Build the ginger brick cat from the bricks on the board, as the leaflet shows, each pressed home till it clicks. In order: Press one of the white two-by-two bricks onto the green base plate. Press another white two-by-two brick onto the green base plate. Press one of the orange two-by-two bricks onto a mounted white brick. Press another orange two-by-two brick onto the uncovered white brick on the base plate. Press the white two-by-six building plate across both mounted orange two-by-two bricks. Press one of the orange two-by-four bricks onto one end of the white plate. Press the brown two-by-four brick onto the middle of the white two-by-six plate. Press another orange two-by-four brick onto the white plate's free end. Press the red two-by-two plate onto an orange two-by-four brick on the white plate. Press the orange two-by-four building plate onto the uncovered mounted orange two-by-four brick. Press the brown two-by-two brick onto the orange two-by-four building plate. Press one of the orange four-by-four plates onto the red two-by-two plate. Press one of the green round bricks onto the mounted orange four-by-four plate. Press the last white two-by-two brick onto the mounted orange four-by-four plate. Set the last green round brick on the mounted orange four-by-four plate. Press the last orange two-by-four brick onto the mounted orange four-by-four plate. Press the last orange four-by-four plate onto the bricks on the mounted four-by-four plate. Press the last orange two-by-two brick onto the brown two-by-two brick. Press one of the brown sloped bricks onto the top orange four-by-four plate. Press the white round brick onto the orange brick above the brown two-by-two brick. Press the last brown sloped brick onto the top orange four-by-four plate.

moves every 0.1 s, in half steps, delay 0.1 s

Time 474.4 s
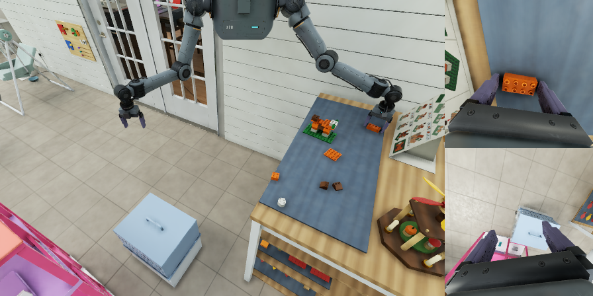C545 R371700497500600500600500494094e437646559 L710707493500600500427500569080e637630542

L500500500500500500460
hold
L500500500500500500460
L500500500500500500490
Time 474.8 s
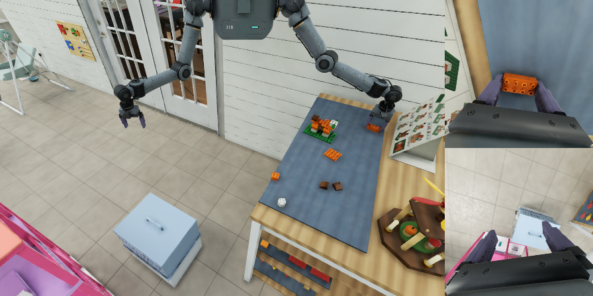C545 R371700497500600500600500494094e437646559 L710707493500600500427500569063e637629542

L500500500500500500490
L500500500500500500490
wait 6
R500496500 L500496500
R500482500e500482500 L500482500e503482503
R500468500e500466500 L500468500e503464503
R500464500e500460500 L502462499e503458501
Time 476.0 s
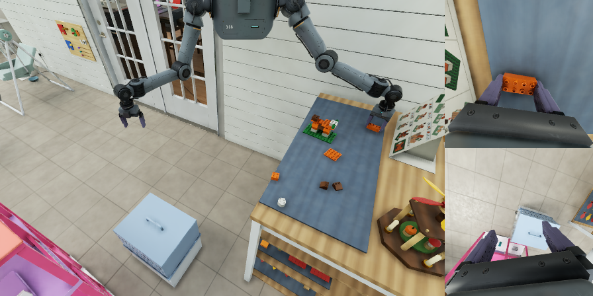C545 R371697498500600500600500494094e437643559 L710704493500600500427500569063e638626542

R502474499e500470500 L499472498e502470499
R500486500e500486500 L500486500e502484499
hold
hold
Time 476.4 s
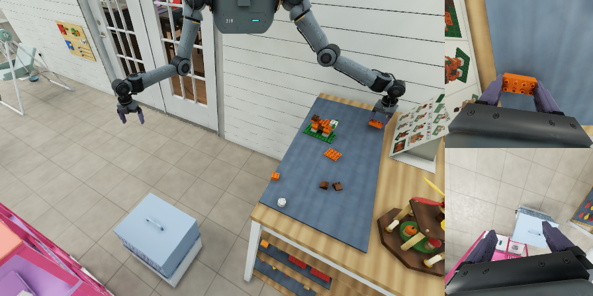C545 R371692497500600500600500494094e437639559 L710699493500600500427500569063e638622542

hold
R500500500
L498500501
L494490500500508500500
L487480499501518502500
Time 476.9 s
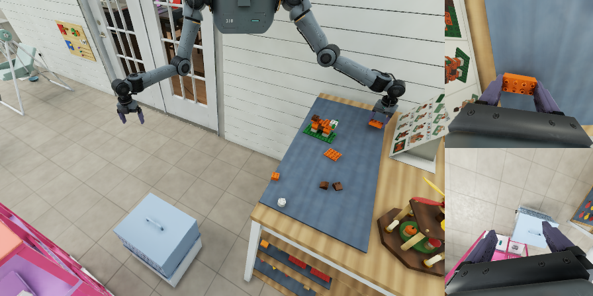C545 R371692498500600500600500494094e437639559 L710698493500600500429500570063e637623543

L475472496501526502500
L462466495500532500500
L449464493500536500500
L438464493501536502500
